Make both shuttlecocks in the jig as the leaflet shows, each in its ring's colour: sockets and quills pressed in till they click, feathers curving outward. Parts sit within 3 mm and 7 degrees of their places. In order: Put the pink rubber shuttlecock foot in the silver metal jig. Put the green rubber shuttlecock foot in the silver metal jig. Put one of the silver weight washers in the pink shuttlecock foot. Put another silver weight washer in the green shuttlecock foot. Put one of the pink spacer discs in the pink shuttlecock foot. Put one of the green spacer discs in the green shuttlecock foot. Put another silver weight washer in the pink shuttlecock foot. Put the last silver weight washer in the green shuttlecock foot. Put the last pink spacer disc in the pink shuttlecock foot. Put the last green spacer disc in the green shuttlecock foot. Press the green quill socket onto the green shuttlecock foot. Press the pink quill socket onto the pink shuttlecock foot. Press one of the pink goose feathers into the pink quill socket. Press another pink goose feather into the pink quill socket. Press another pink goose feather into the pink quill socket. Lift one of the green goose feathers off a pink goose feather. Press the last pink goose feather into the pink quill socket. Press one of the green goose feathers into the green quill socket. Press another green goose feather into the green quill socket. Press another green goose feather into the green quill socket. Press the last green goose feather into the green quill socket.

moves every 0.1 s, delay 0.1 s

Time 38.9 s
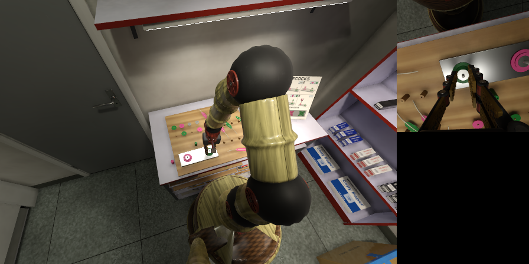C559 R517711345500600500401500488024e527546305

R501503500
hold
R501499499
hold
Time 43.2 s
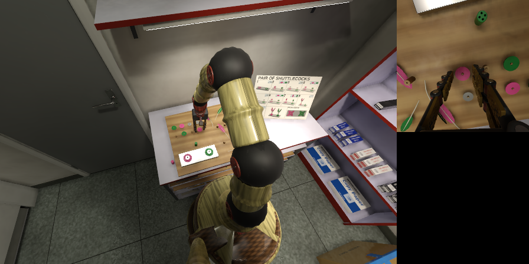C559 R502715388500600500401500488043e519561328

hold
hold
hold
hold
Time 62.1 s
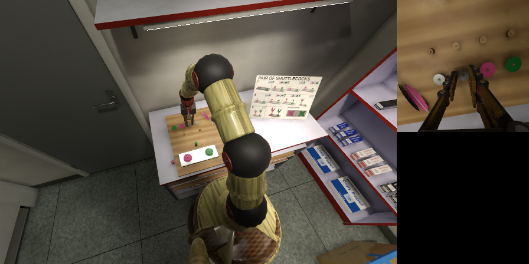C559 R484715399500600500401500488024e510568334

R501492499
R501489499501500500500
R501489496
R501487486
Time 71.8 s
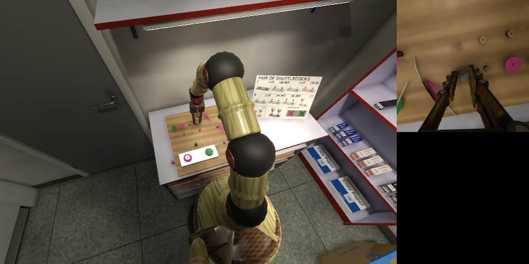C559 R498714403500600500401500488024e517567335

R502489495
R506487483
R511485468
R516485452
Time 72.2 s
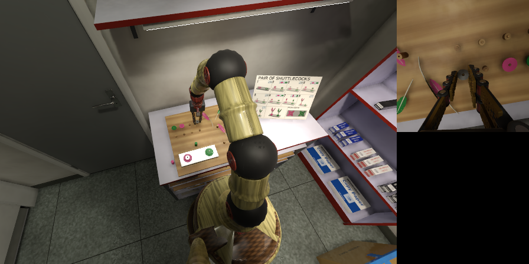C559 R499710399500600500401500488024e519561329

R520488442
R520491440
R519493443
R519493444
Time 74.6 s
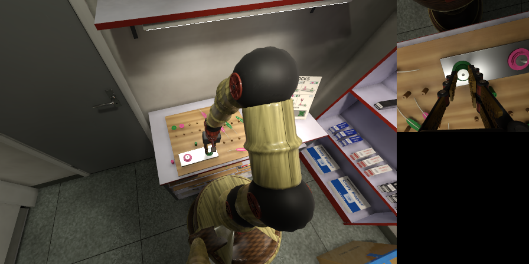C559 R516709346500600500401500488024e528545302

R501503499
R501503499
R501504499
R501503499
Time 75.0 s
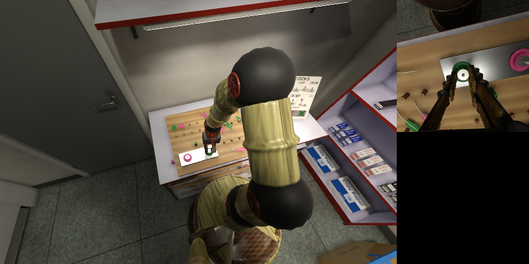C559 R517710346500600500401500488024e527546304

R501502499
hold
R501499499
hold
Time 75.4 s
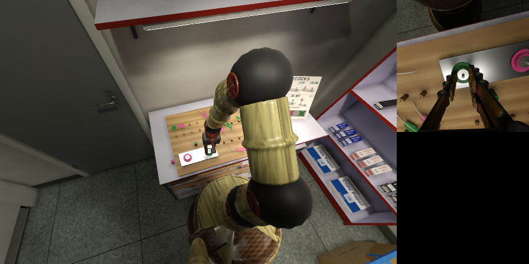C559 R517711346500600500401500488024e527547304

hold
hold
hold
hold
R501499500500500500510
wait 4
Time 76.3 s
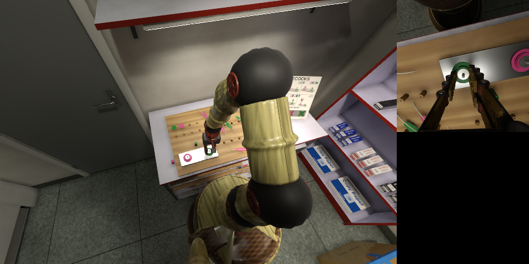C559 R517711346500600500401500488034e527547304

R500499499
R500497499
R501493499
R500488501500500500509
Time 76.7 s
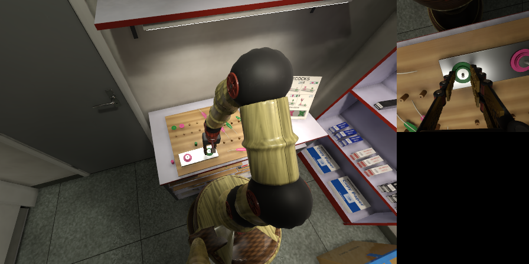C559 R517710346500600500401500488034e528546303

R495482506
R487481514500499500500
R476485526500497500500
R468492536500496500500
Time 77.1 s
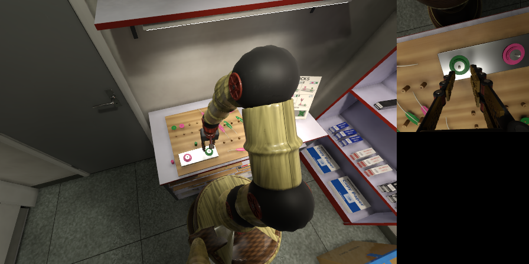C559 R511704352500600500401500486040e526544302

R462496543500496501500
R461497543500496501500
R463497539500496501500
R466497536501496501500
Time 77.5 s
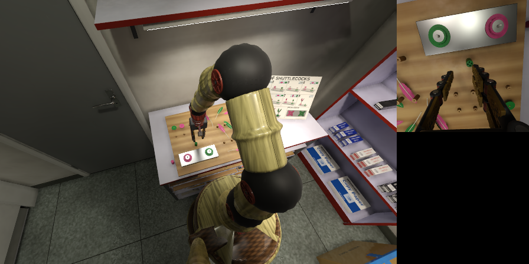C559 R496703368501600499402500481043e519549311

R467498536501496501500
R466497538501496501500
R464498540500496501500
R465500540501496501500
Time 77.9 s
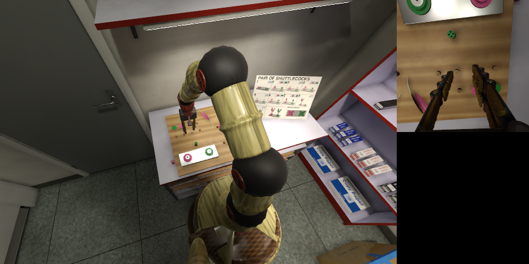C559 R481703384500600499403500475043e511556321

R471505533501497501500
R479509524501497501500
R488512513
R495512506
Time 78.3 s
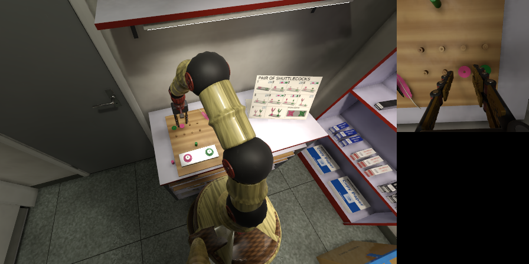C559 R472707395500600499404500471043e505563328

R500509501
R501505500
hold
hold
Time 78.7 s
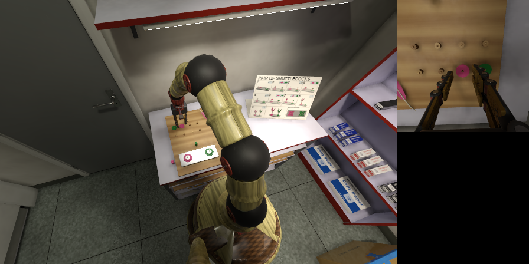C559 R471710395500600500404500471043e504565329

R501498499500500500500
hold
R501500500
R502503500
R502507499
R502510499
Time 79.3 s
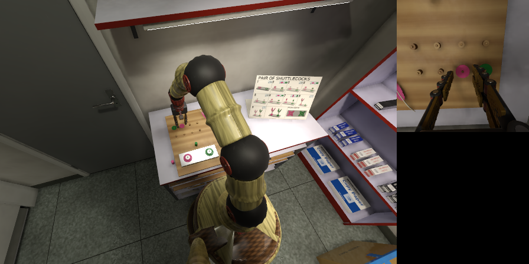C559 R471712395500600500404500471043e504566330

R501510499
R501507499
R501503499500500500483
hold
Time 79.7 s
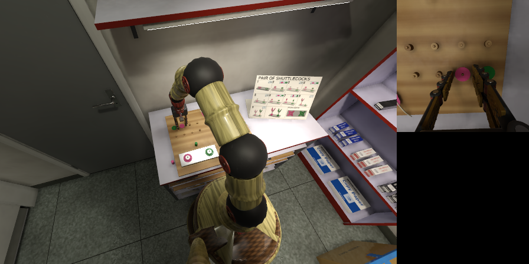C559 R471715395500600500404500471043e503568331

hold
hold
hold
hold
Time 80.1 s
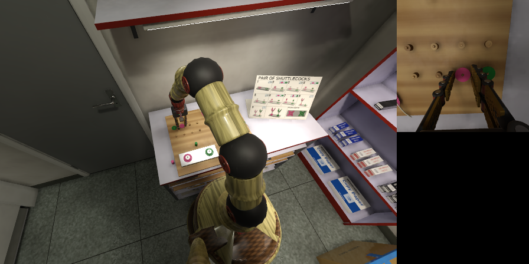C559 R471715395500600500404500471033e503569331

hold
hold
hold
R501498500500500500492
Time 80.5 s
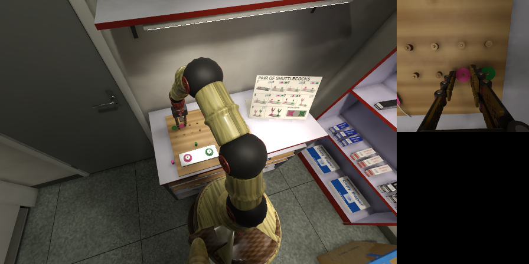C559 R471715395500600500404500471032e503569331

hold
R501494500
R501491499
R501488498
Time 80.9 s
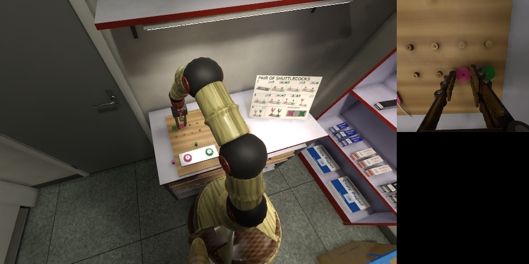C559 R471714395500600500404500471032e503568331

R503488492
R505486480
R509485464
R512486448
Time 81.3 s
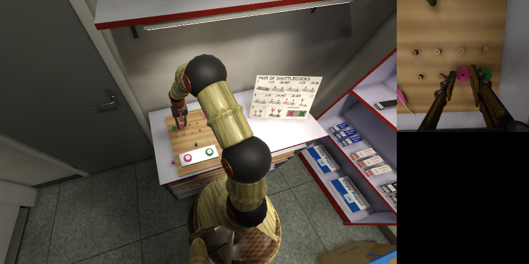C559 R473709387500600500404500471032e506562324

R514489439
R514491438
R513492442
R513493443499500500500
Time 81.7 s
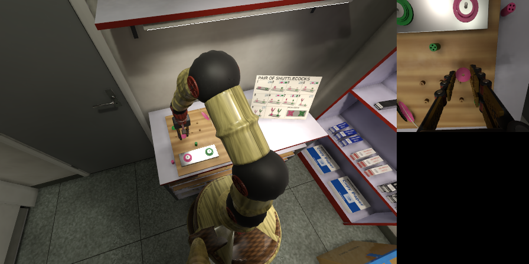C559 R477706364500600501404500471032e509551311

R513494442
R513495443
R511497449
R509502462
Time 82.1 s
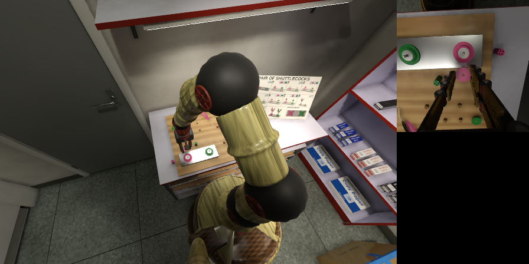C559 R482704342500600501404500471032e513545297

R506506476
R504507489
R501505497
hold
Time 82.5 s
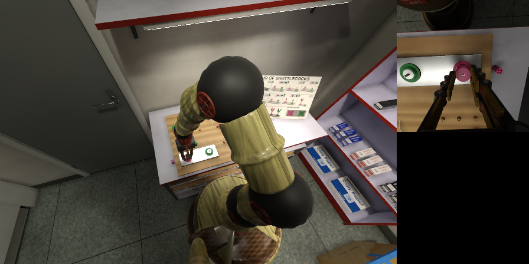C559 R483707336500600500404500471032e513545296

hold
hold
hold
R502499500
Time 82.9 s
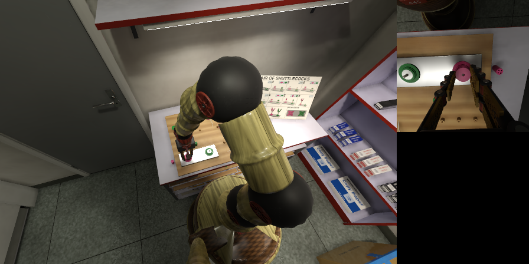C559 R483707335500600500404500471032e513545296

R502500501
R502501501
R502501501
R501501500
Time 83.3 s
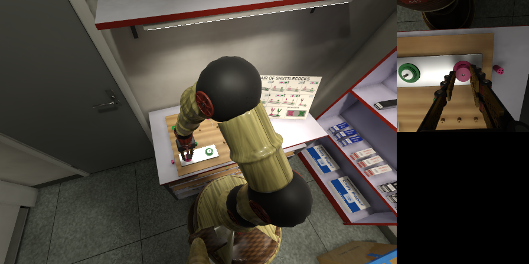C559 R484708336500600500404500471032e513546297

R501501500
R501501500
R501502500
R501503499
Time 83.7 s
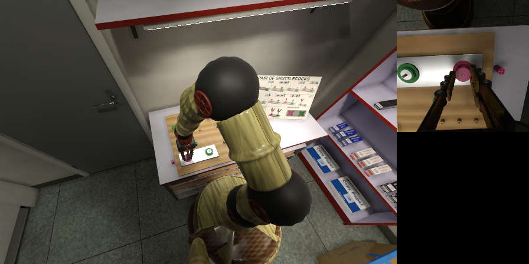C559 R484709336500600500404500471032e512547298

R501504499
R501505499
R501504499
R502502499
